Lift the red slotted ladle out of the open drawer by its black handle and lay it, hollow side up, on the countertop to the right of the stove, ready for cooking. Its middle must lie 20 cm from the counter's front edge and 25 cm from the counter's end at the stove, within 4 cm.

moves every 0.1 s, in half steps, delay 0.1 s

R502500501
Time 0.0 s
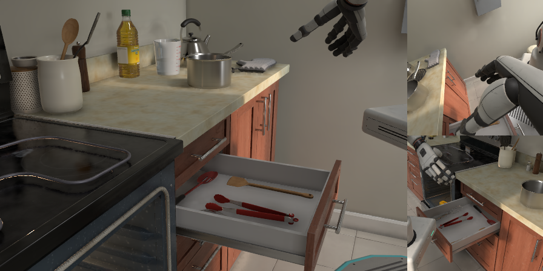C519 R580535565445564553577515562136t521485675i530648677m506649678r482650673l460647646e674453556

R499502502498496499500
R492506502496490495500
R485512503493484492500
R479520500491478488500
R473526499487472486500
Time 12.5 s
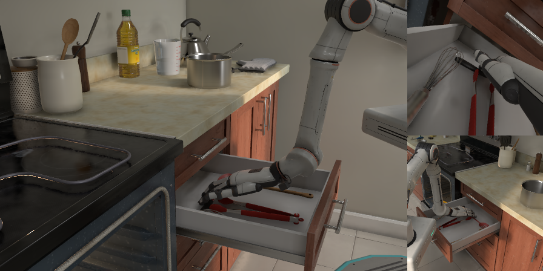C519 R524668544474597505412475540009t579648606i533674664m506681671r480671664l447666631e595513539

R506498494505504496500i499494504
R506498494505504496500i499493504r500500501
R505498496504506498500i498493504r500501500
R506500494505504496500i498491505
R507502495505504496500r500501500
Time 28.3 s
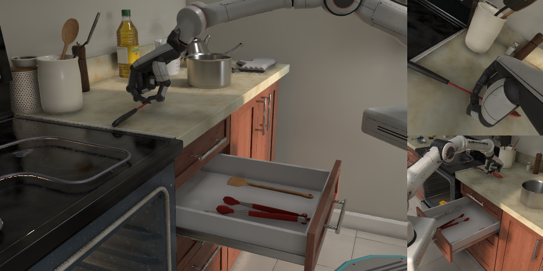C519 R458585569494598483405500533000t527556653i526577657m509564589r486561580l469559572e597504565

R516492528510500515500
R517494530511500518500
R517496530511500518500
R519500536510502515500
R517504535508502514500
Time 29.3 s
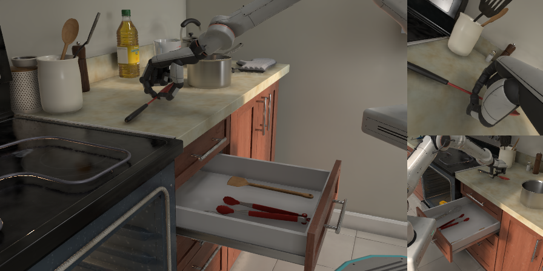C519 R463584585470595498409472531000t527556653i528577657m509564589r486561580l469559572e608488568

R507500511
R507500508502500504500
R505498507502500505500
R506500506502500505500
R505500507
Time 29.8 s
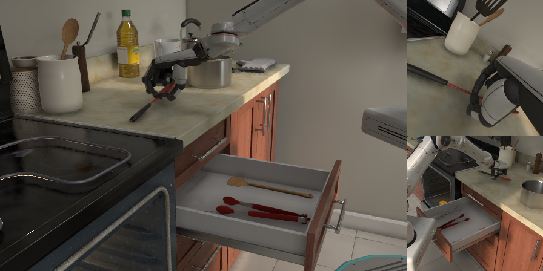C519 R464585588467594500410469531000t527556653i528577657m509564589r486561580l469559572e608487569

R505500507503502506500
R506500506e500500500
hold
R503498499501498503500
Rt499507497i501487491
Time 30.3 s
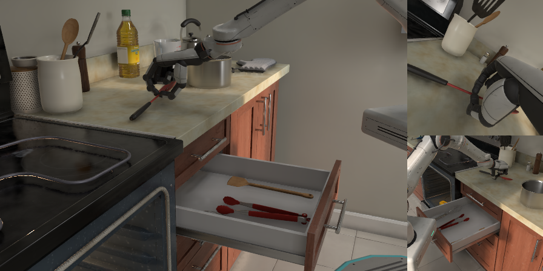C519 R465585589465593502411466530000t527556653i528577657m509564589r486561580l469559572e609487569

hold
hold
R504504500
R503508499
R503510499
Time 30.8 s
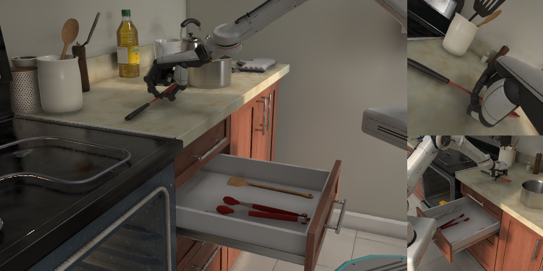C519 R465586589465594502411466530000t526556652i526577657m509564589r486561580l469559572e609487569

R503510499
R504510500
R504510500
R504510500
R504512500
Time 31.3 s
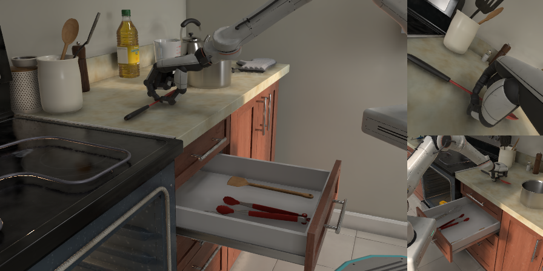C519 R465589589465594502411466530000t526556652i526577657m509564589r486561580l469559572e608488569

R504498500t500506498i503488491
hold
R503498499
hold
Rt499506499
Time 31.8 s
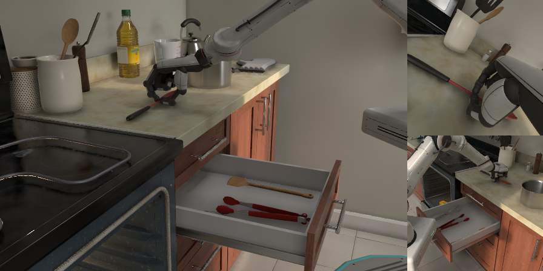C519 R465589589465594502411466530000t526555653i528577656m509564589r486561580l469559572e607488569

hold
Rt500504499i501492494
R504496500t500501500i500498499
Rt500499500i500501500
Rt500498500i500502500
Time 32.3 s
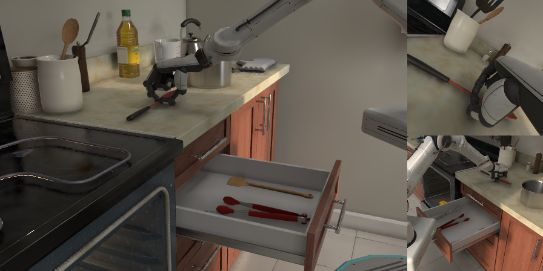C519 R465589589465594502411466530000t527555653i528577656m509564589r486561580l469559572e608488569

Rt500498500i500503500
Rt500497500i500503500
Rt499493500i499508500m500499505r500498503l500499502
Rt498487501i497513500m500499508r500499505l501497507
Rt498488503i497511500m500499508r500499505l500498505
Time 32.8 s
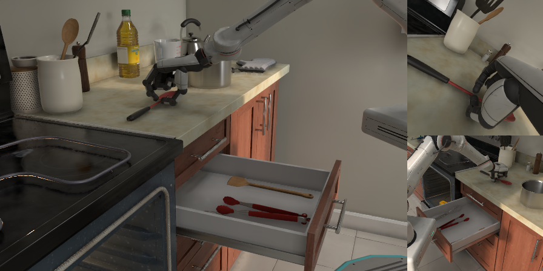C519 R465589589465594502411466530002t526550653i527582656m509564590r486560581l469559573e608488569

Rt498489503m500500509r500498509l501497505
Rt499492502m499499508l501498504
Ri500501500m499499506r500499506l501499504
Rt499495500m500500503
Rr500500502l501500502
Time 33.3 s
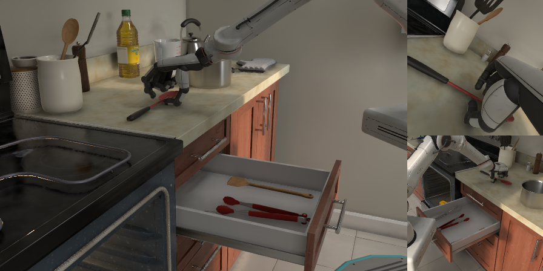C519 R465588590465594501411466530018t524539655i524594656m509562604r486557592l470555582e608488570

Rm500500501l500501502
R499504497
R499502497
R498500496
R498498496t498496501
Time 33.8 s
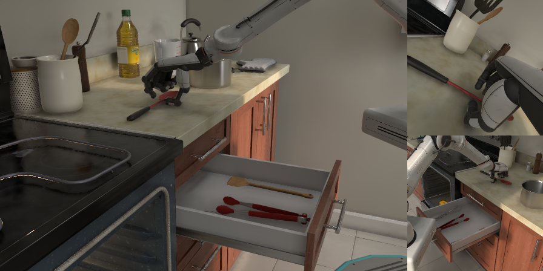C519 R465588590465594501411466530018t524538654i524594657m509562605r486557594l469556584e608487570

R498494496
R499486497501500503500
R502472497t500499500
R509454496t501502500
R523438492502500504500t501504500
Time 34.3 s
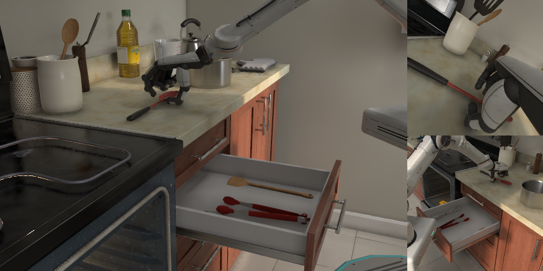C519 R465586589464593501411466530022t523535655i524594657m509562606r486557594l469556584e609486569

R536428489t501504500
R553424484501500503500
R564428481501500503500
R564440481501500503500
R557452484501500503500
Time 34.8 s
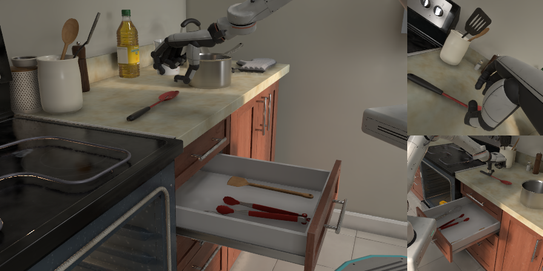C519 R475566586461592503413462530018t524539655i524594657m509562606r486557594l469556584e622473566

R543468490
R528482495
R515494497
hold
hold
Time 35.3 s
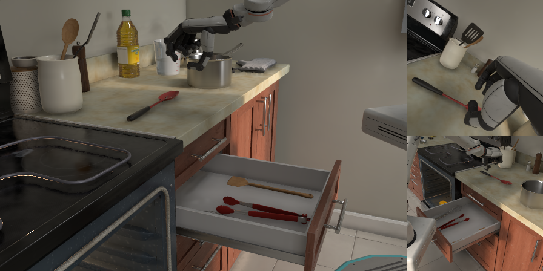C519 R483557583459591503413460530017t524539655i524594657m509562606r486557594l469556584e632466564

hold
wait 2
R504498500
hold
R504500500
hold
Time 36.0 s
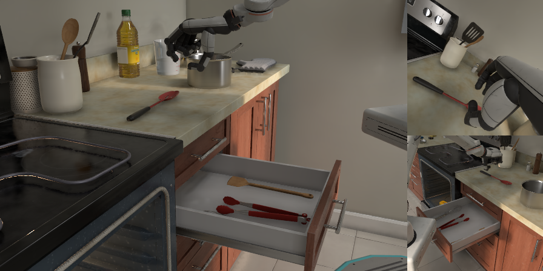C519 R484558583460592503413461530017t524539655i524594657m509562606r486557594l469556584e633466564

hold
hold
hold
hold
hold
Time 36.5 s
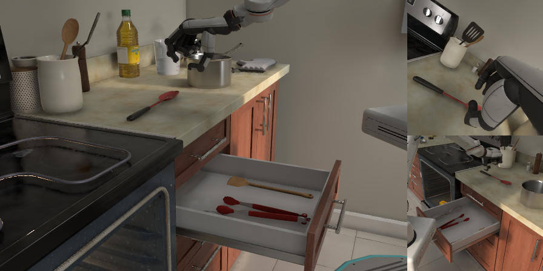C519 R484558583460592503413461530017t524539655i524594657m509562606r486557594l469556584e633466564

hold
hold
hold
hold
hold
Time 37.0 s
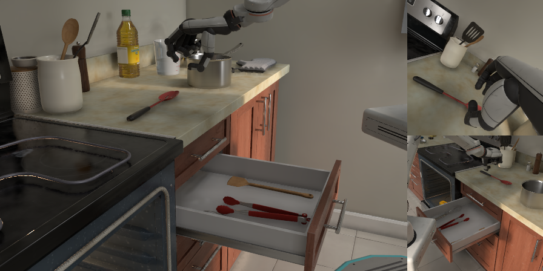C519 R484558583460592503413461530017t524539655i524594657m509562606r486557594l469556584e633466564

done
